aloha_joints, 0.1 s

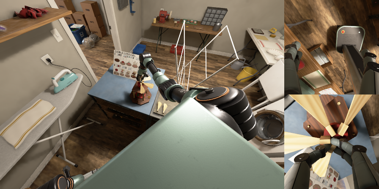R joints 37 22 57 25 -93 -103, 601 -408 1039, 7 12 -99, -3 99 12, 1, tips 0 -10 145, 12 6 146, -12 11 147. L joints -36 5 138 2 -102 92, 225 256 1011, 0 4 -100, -3 -100 -4, 126, tips 0 75 145, 12 -74 147, -12 -74 147. Torso joints 934. Base. Camera 110 -45 1684, 45 -35 -82, -61 -79 0
[-0.620, 0.084, 2.414, 0.027, -1.788, 1.599, 1.00, 0.000, 0.075, 0.145, 0.012, -0.074, 0.147, -0.012, -0.074, 0.147, 0.653, 0.392, 0.994, 0.445, -1.631, -1.798, 0.01, 0.000, -0.010, 0.145, 0.012, 0.006, 0.146, -0.012, 0.011, 0.147, 0.934, 0.000, 0.000, 0.000]

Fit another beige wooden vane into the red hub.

[-0.620, 0.084, 2.414, 0.027, -1.788, 1.598, 1.00, 0.000, 0.075, 0.145, 0.012, -0.074, 0.147, -0.012, -0.074, 0.147, 0.653, 0.392, 0.994, 0.445, -1.630, -1.798, 0.05, 0.000, -0.013, 0.145, 0.012, 0.010, 0.146, -0.012, 0.014, 0.147, 0.934, 0.000, 0.000, 0.000]
